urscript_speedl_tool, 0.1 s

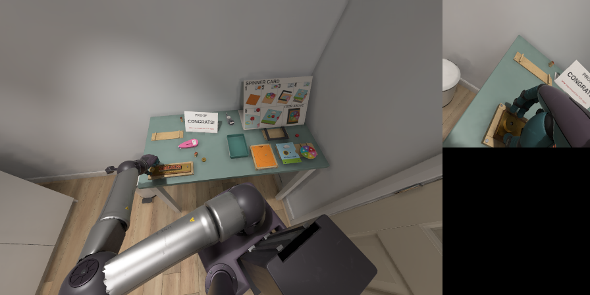R -365 737 364, 0 100 -1, -6 1 100, 35, tips 15 22 124, 24 71 125, 6 71 125, -10 40 66, -22 39 60. Base. Head -32 56. Camera 790, 0 83 56, 100 0 0

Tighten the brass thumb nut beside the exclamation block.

speedl(in_tool([-0.002, -0.001, -0.009, 0.00, -0.01, -0.60]), a=5)
rq_move(164)
set_thumb([0.000, 0.000, 0.000])
set_index([0.000, 0.000, 0.000])
set_middle([0.000, 0.000, 0.000])
set_ring([0.000, 0.000, 0.000])
set_little([0.000, 0.000, 0.000])
set_base([0.000, 0.000, 0.00])
set_head([0.00, 0.00])
